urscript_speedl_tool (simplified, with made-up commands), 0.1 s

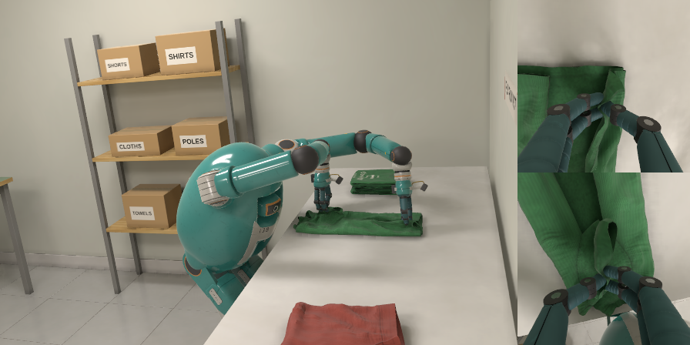R 175 737 2012, 0 100 -2, -52 -2 -85, 0, tips 0 -5 141, 12 8 144, -12 8 144. L 449 765 1868, -3 96 -29, -30 -28 -91, 0, tips 0 5 143, 12 -8 146, -12 -7 146. Base. Camera 809, -3 27 96, 99 11 0

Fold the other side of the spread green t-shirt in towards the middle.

right: speedl(in_tool([-0.012, -0.028, 0.047, -0.06, 0.05, 0.10]), a=5)
right: rq_move(255)
right: set_thumb([0.000, 0.000, 0.000])
right: set_index([0.000, 0.000, 0.000])
right: set_middle([0.000, 0.000, 0.000])
left: speedl(in_tool([0.002, -0.013, 0.012, -0.08, -0.04, -0.01]), a=5)
left: rq_move(255)
left: set_thumb([0.000, 0.000, 0.000])
left: set_index([0.000, 0.000, 0.000])
left: set_middle([0.000, 0.000, 0.000])
set_base([0.000, 0.000, 0.00])
